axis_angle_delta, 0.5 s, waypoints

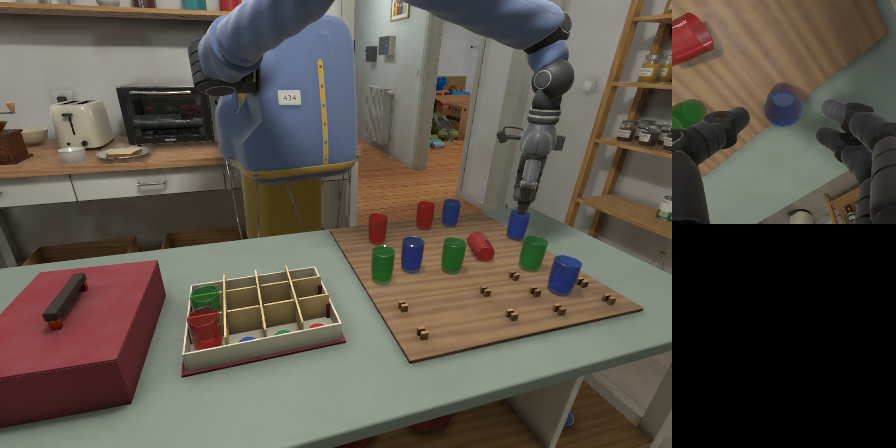R 676 350 110, 1 0 -100, -60 80 0, 68, tips 0 -46 176, 15 45 178, -15 45 178. Base. Camera 1199 -388 404, -82 39 -42, 42 91 1

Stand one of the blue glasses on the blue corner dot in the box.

position: 0.1 -0.2 -0.9; rotation: 0.96 -0.27 -0.02 0.1; gripper: 5.7; thumb: 0.0 0.9 0.0; index: 0.0 -0.9 0.0; middle: 0.0 -0.9 0.0
base: 0.0 0.0 0.0
